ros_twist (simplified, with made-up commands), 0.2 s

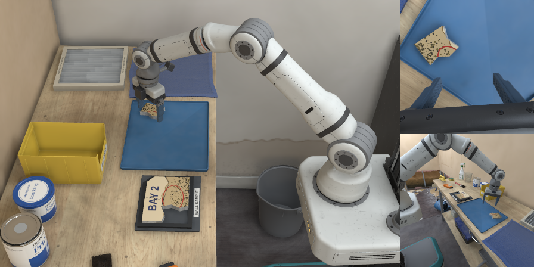R 627 -330 84, 0 1 -100, -66 75 1, 89. Base. Camera 539 1018 1237, -4 -73 -68, -100 5 1

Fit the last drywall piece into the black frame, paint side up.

twist: {linear: {x: 0.002, y: -0.199, z: -0.030}, angular: {x: -0.02, y: 0.01, z: 1.24}}
gripper: {position: 0.089}
cmd_vel: {linear: {x: 0.000, y: 0.000}, angular: {z: 0.00}}
